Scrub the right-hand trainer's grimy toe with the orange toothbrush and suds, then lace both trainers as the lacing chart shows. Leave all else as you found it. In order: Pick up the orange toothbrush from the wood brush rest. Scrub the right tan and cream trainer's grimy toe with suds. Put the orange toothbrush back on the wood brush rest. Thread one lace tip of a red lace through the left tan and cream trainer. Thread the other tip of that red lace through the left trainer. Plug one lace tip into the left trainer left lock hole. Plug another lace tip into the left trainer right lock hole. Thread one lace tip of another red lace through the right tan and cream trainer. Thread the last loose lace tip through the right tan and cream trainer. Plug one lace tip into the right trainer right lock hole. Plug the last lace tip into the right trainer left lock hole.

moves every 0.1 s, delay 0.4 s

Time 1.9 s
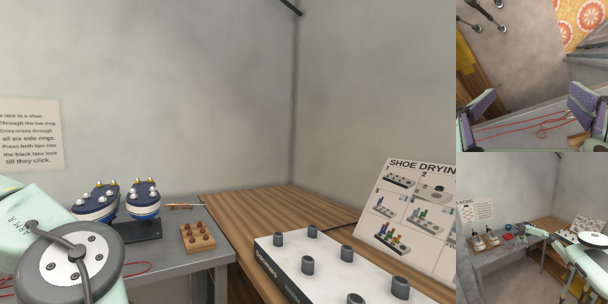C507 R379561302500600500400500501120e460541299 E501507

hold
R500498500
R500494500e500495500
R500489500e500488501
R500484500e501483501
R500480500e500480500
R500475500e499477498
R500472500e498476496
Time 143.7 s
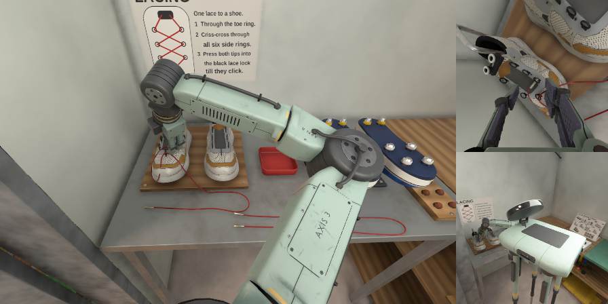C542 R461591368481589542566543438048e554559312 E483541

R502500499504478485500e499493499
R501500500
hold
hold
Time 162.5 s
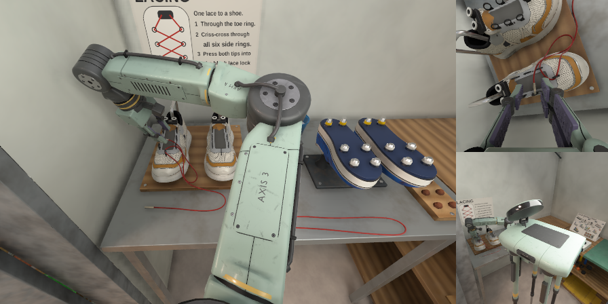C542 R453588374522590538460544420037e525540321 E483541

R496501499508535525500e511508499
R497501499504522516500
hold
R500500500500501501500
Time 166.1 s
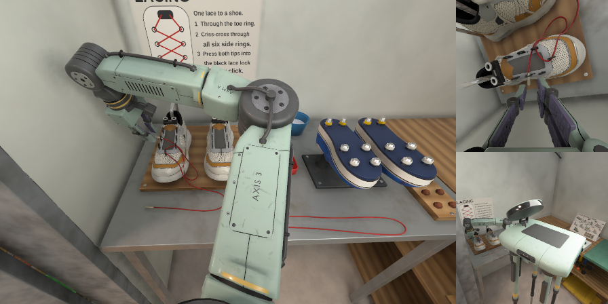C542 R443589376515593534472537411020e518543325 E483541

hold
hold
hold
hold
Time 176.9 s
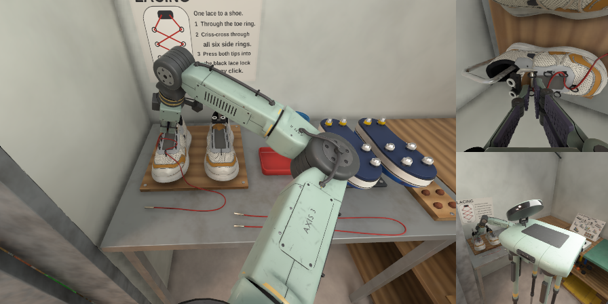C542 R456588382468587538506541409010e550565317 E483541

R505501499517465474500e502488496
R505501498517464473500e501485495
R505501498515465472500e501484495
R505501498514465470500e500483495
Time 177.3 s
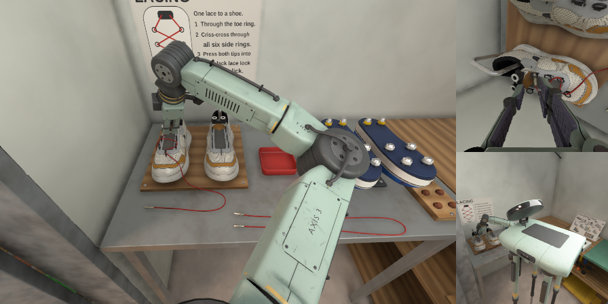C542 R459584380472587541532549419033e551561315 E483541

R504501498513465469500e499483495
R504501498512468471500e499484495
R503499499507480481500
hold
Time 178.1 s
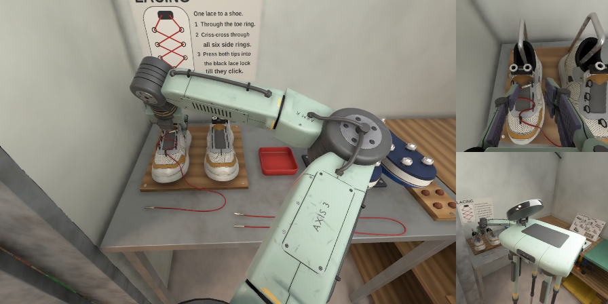C542 R463585378491581559600506506048e552549311 E483541

R498508501
R496514502
R496515503
R498511504
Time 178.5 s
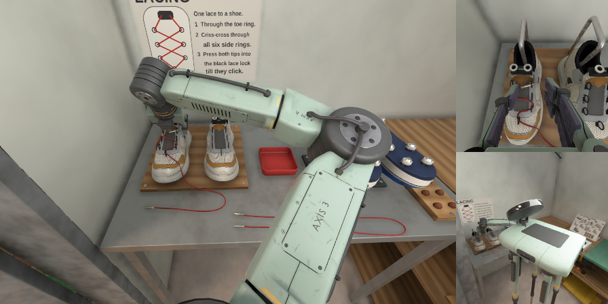C542 R463585379491581558600505507048e552549311 E483541

R502506504500499502500
R506502503500498503500
R509499503
R509499503500500500500
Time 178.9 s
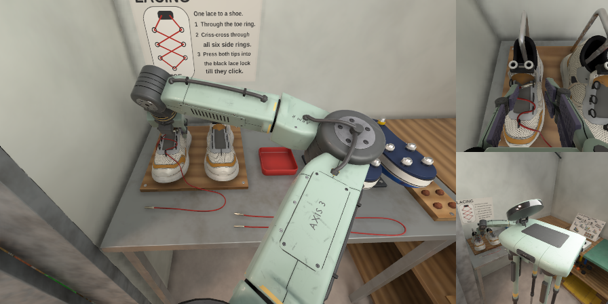C542 R462590379491581558600505507048e551551312 E483541

R508499502500503496500
R508497500500506492500
R504490493500504495500
R500484487500500500500e502488493
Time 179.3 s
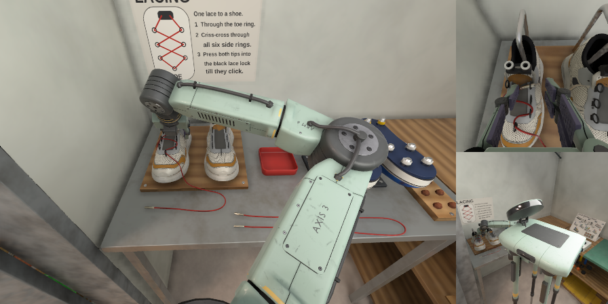C542 R463591381488580558599508509048e554554311 E483541

R500487490
R499495496500499501500
R499500500
hold
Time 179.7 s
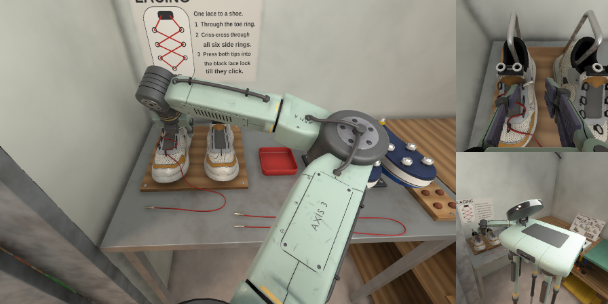C542 R466589380496581559600502504048e552550311 E483541

hold
hold
R501500501499512511474
R502500502497524522500
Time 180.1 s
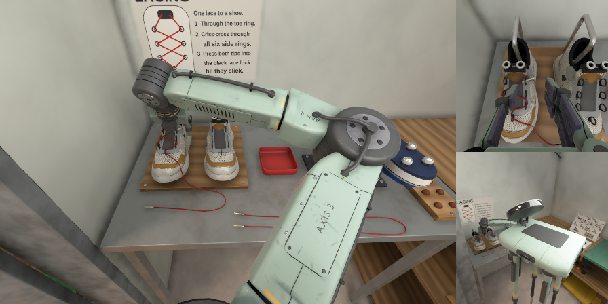C542 R466586377494581559600503505048e553548309 E483541

R503501502496529526500
R504501502496529526500e508516499
R503501501495529527500e510516497
R503501501494529526500
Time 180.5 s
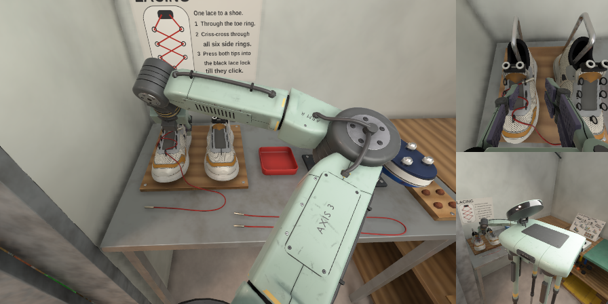C542 R466586378494581559600505504048e554549309 E483541

R503501502494529526500
R503500503494528526500
R504501502493529526500
R503501502492527525500e505516498
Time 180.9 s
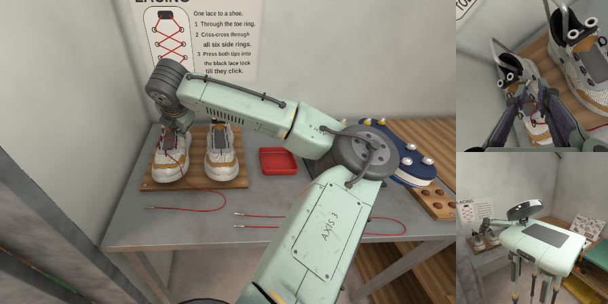C542 R467586378486580558579544457022e557557309 E483541

R501501501495517515500
R501500500498506505500
hold
R500500500
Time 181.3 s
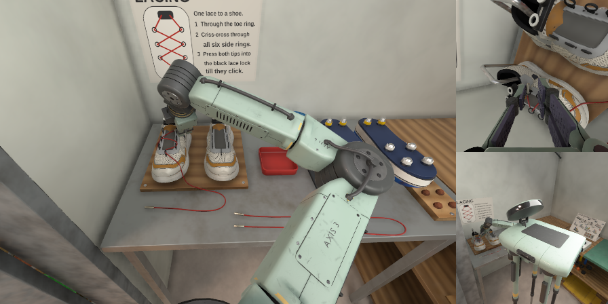C542 R469586379480579557532561427022e560565309 E483541

R500500501500499500492
R500501503496493502500
R500503506492487503500
R500504508491485504500
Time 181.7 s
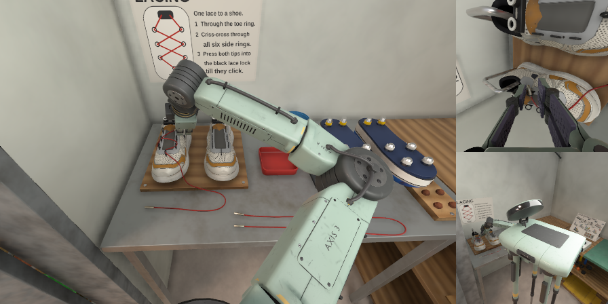C542 R469586379478579557512560421022e560567308 E483541

R500504509492484505500
R500502508492484506500
R501502508492484507500
R500503508493484507500
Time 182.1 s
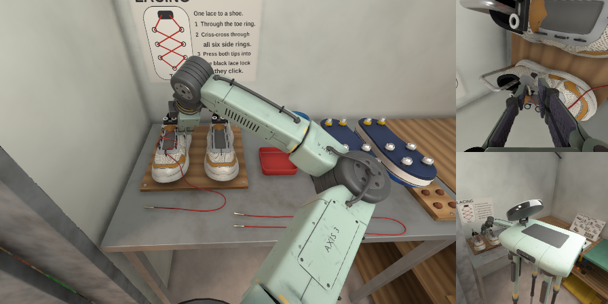C542 R469587381471582549519556419022e560570309 E483541

R500504508495485507500
R497507505497491505500
R495508503499497502486e497505502
R496505502e499498501
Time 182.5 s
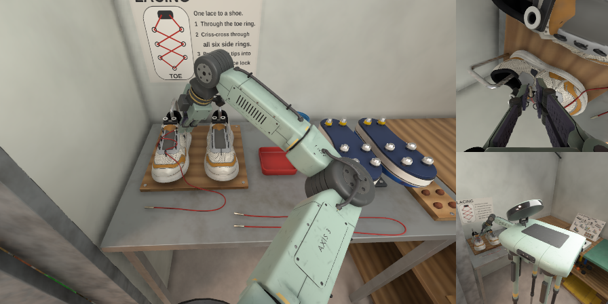C542 R470588384454584530534548419014e558577311 E483541

Re500499500
R499502500
hold
hold
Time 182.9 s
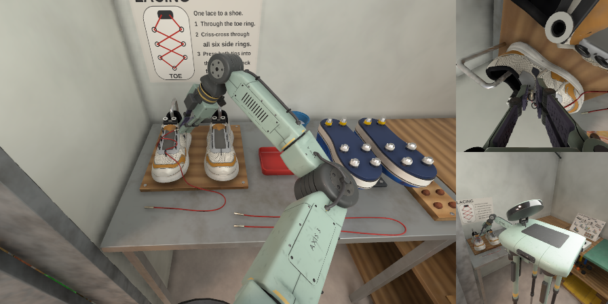C542 R468591387444581518542546422014e555581314 E483541

hold
hold
R502500501
R504499502
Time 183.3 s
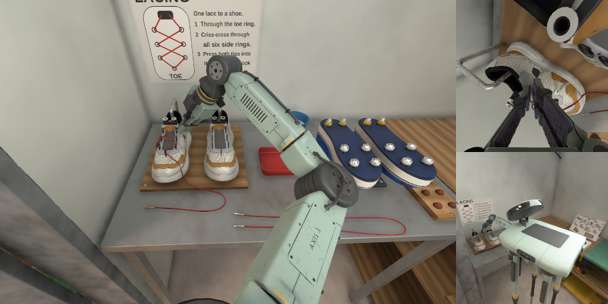C542 R468591387445581519542546422005e555581314 E483541

R506499503
R506498501499502499500
R505498496492514493500
R503498491486526486500e495463504
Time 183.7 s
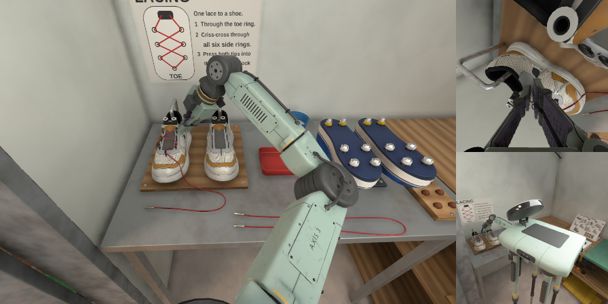C542 R468591387445581519542546422005e555581314 E483541

R501498488485533483500e489454506
R502498487487535483500
R502498487490536483500
R503497488493536483500
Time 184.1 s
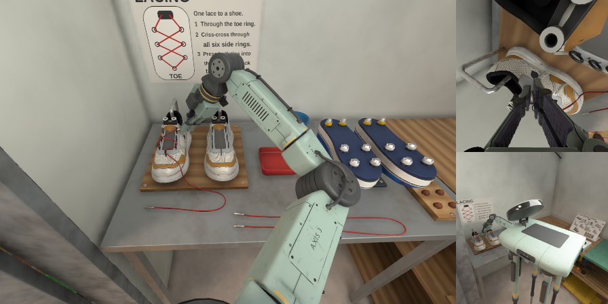C542 R471591387449584519537541417005e555579313 E483541

R504499486495538485500e479467505
R504501482496539488500e482472503
R506507474495539496500e496487499
R509515466493540504500e513502493
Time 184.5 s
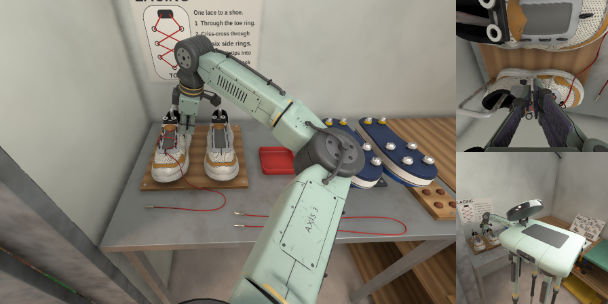C542 R471589382482596519496519402005e549560316 E483541

R512520460491537508500e526512487
R512521457491532509500e529515484
R511522457493523506500e530515482
R510521461496514503500e525512483
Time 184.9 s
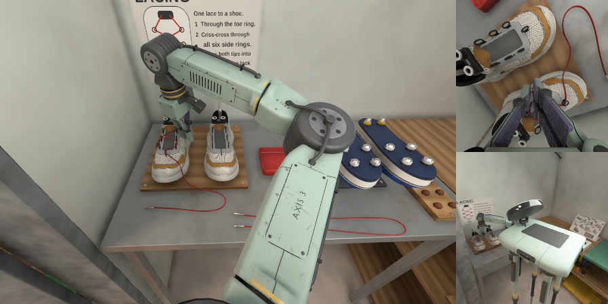C542 R473591373508599515446517417005e543550317 E483541

R509521463497508502500e523511483
R509521464498505501500
R509521464499503500500
R508519470500505500500
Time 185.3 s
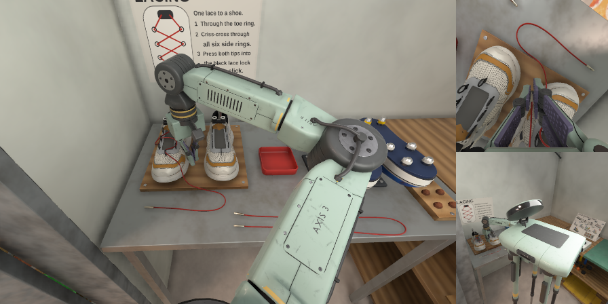C542 R478599356501600502414502450005e555555311 E483541

R502514495500516501500
R495508522499527501500e490495509
R493508531499527500500
R495510523500520500500
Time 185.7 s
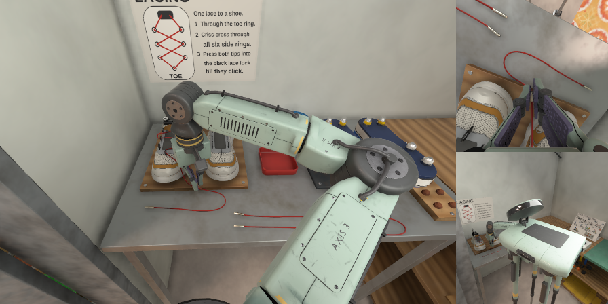C542 R482608340500600500409500458005e564560303 E483541

R497506512501510500500
R499502504
R500500500501500500500
R500500500
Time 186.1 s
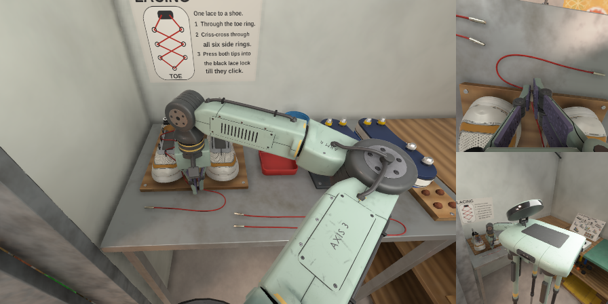C542 R482613344500600499401500488005e562560305 E483541

hold
R500500500500500500510
R500500500500500500506
hold
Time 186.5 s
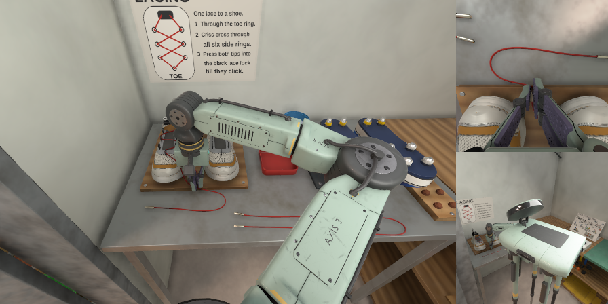C542 R481615347500600500400500497005e561560306 E483541

hold
R500492500500500500506
R500479499
R493474495500491500522
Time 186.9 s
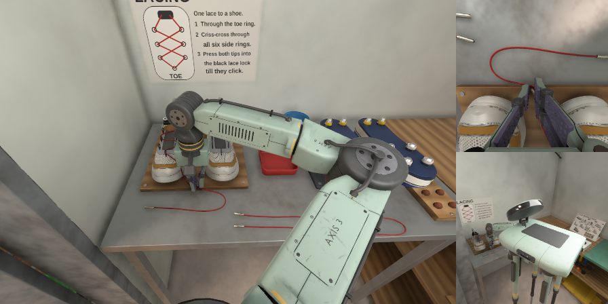C542 R481615347500600500400500497012e561560306 E483541

R480480487500476500500e489491508
R470489481500464500500e483496514
R467497480500458500500e480504518
R468502482500455500500e479509519
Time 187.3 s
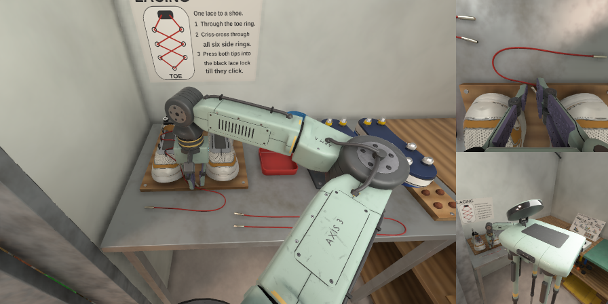C542 R481611347500600500400500497018e561559306 E483541

R470505485500454500500e478512519
R471506486500454500500e478512518
R472506487500455500500e477511517
R476513488500460500500e480512514
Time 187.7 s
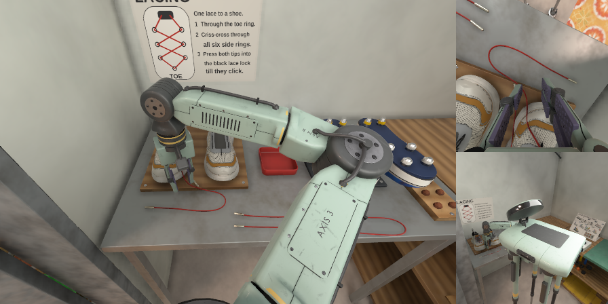C542 R470605340500600501413500451036e555557311 E483541

R483526492500472500500
R491528495500485500500
R496514498500494500500
R499503500
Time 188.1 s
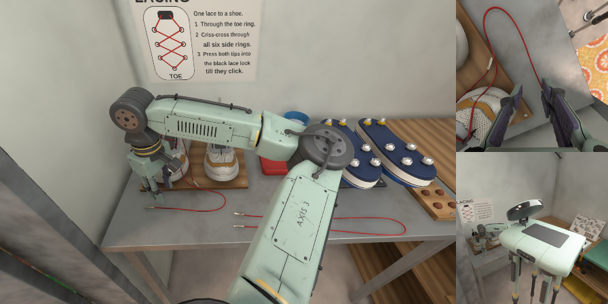C542 R457608334500600500463500407036e545562319 E483541

hold
hold
hold
R498505499500496500479
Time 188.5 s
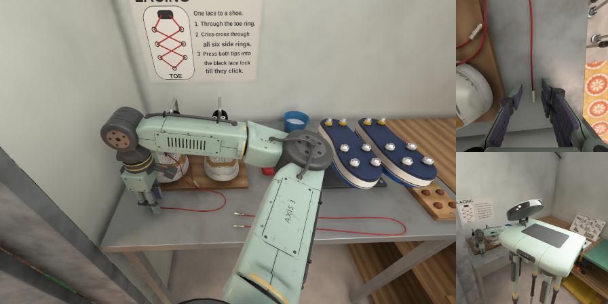C542 R452617331500600500490500401036e541568322 E483541

R497511499500493500500
R497513499500494500500
R499510500500498500470
R500505500
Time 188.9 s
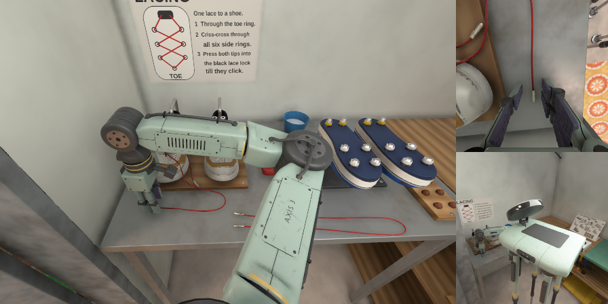C542 R452617332500600500490500401036e541568322 E483541

R501502500500500500500
hold
hold
hold
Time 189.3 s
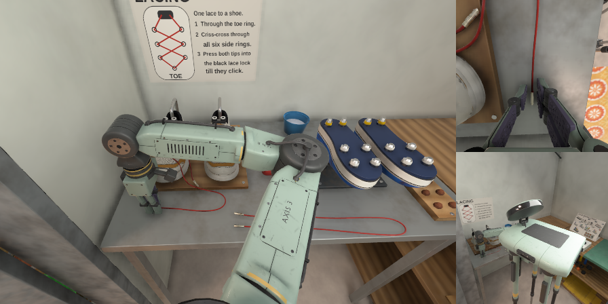C542 R451621331500600500497500400014e541571323 E483541

hold
hold
R501484503
R505466506e503481497
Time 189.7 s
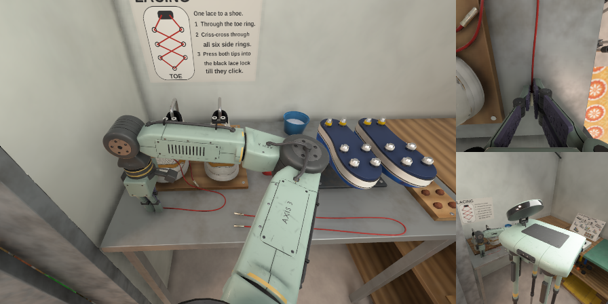C542 R451621331500600500497500400005e541571323 E483541

R516457512500498500500e513467489
R528458519500496500500e521465482
R534460525501496499500e522466479
R532463530503495497500e515464480
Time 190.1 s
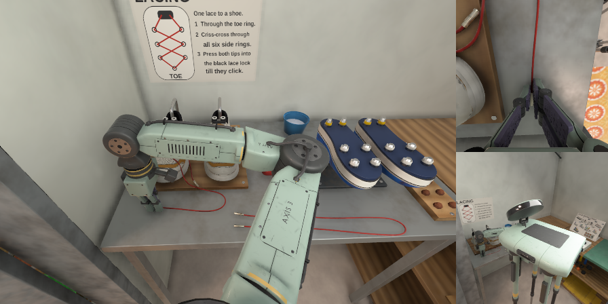C542 R452619332500600500497500400005e541570322 E483541

R520468538508495493500e498466490
R506474546513495490500e480471502
R493482551517495486500e467477511
R485489549519496485500e461485516
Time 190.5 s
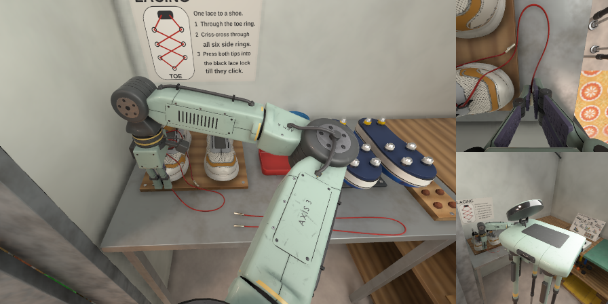C542 R462601339500600501502501400005e548556316 E483541

R477498537518497487500e461490515
R476507523515498489500e465492512
R484512513510499493500
R494513508505499497500
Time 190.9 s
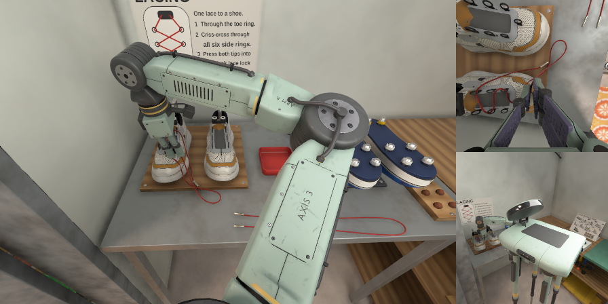C542 R466590358513598517510516402005e541544315 E483541

R499510504
R499504502501500500500
R499501500
hold
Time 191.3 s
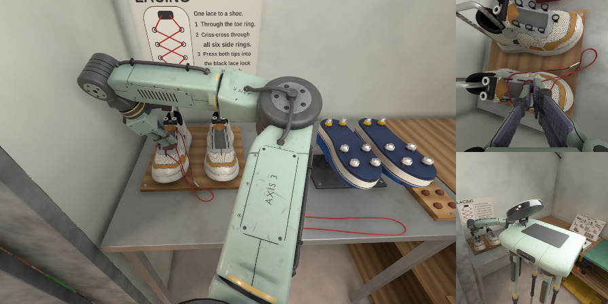C542 R458591370528589536517533407005e528541321 E483541

hold
R497501500
R494502499
R493502499
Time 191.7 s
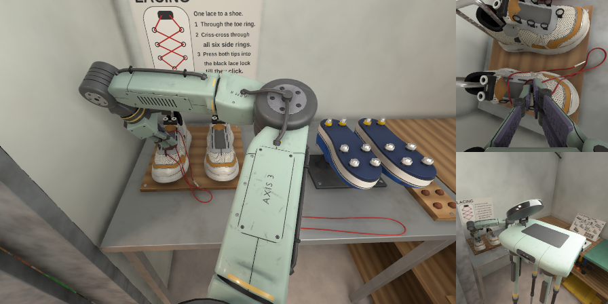C542 R458593371528588538518534408005e527542321 E483541

R493502500500500500510
R495501500500500500504
R498500499500501501540
R497493496503506504540
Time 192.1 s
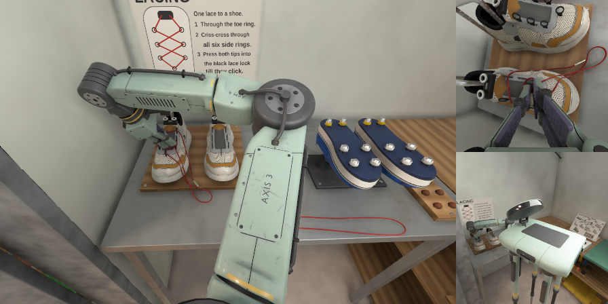C542 R457594371528588538518534408005e526542322 E483541

R495487494505513508540
R493488494508523515540e503495497
R494493496511531520540e507499497
R496500498512534522537e509504498
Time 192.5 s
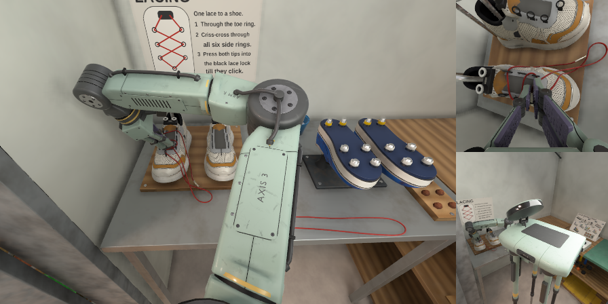C542 R455594371528588538517534408005e524543323 E483541

R496502499511536523500e509508500
R496501498510536523500e509507500
R496501498509536524500e509508500
R496502498508536524500e509508500
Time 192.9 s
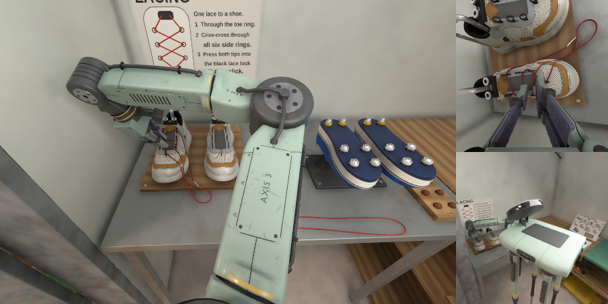C542 R452591368523589540481544412018e526542322 E483541

R496502498507536524500e509509500
R496501498506536525500e509510500
R496501498505533523500e508510500
R498501499503520514500
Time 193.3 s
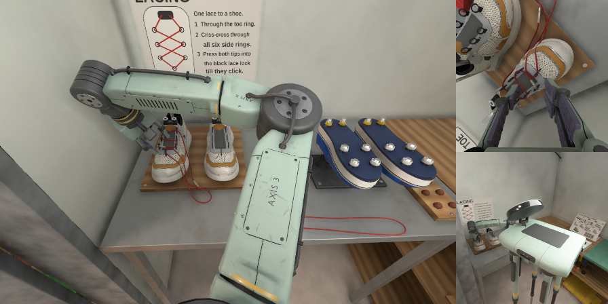C542 R451591368515589544427540445048e530545322 E483541

R499501500501507505500
hold
R500500500
R500501500
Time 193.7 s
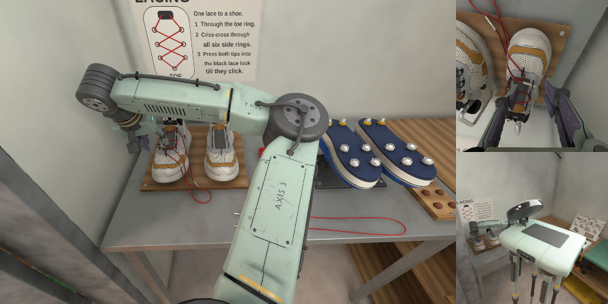C542 R449592367506588547401510494048e533548322 E483541

R501507502
R502513504
R502514505
R501510505
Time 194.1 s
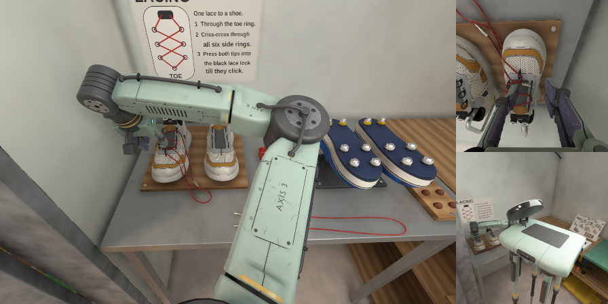C542 R449592367505588547400506500048e533549322 E483541

R497505503500501498500
R494502501500501497500
R493500501
R494499501500500501500
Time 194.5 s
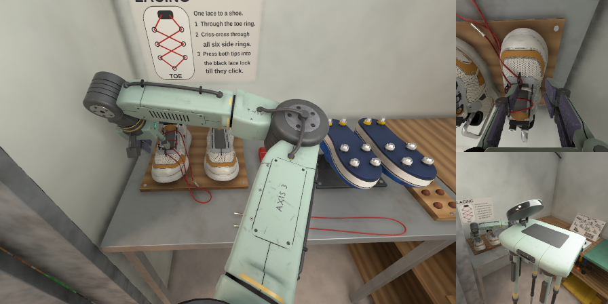C542 R449596368506588547400506500048e534552322 E483541

R494498500500498506500
R494496499500496508472
R497489494500497502500e503494497
R499483490500497493500e491481498
